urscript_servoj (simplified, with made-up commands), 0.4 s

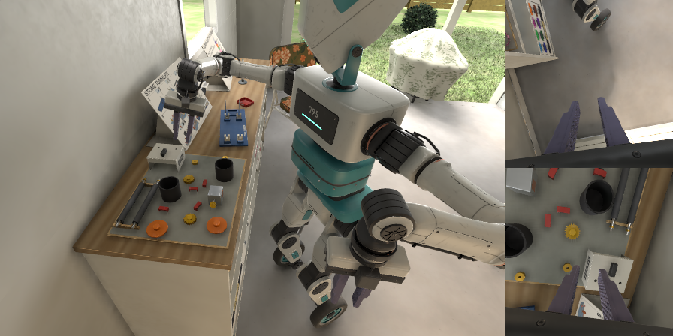R joints 90 54 -73 106 -99 104 -12, 488 -297 171, 20 -13 -97, 86 -46 23, 33. L joints 125 88 -106 115 -81 107 -96, 339 430 178, 0 0 -100, -82 57 0, 32. Torso joints 370. Base. Camera 643 587 750, -35 -68 -64, -90 44 2
right: servoj([1.5659, 0.9493, -1.2827, 1.8569, -1.7334, 1.8164, -0.2171])
right: rq_move(189)
left: servoj([2.1769, 1.5321, -1.8469, 2.0141, -1.4054, 1.8601, -1.6805])
left: rq_move(190)
set_torso([0.370])
set_base([0.000, 0.000, 0.0000])

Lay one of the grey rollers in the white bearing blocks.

right: servoj([1.5602, 0.6631, -1.3398, 1.5720, -1.8748, 1.7511, -0.2062])
left: servoj([2.1769, 1.5327, -1.8469, 2.0138, -1.4046, 1.8599, -1.6811])
set_base([0.000, 0.000, -0.0002])
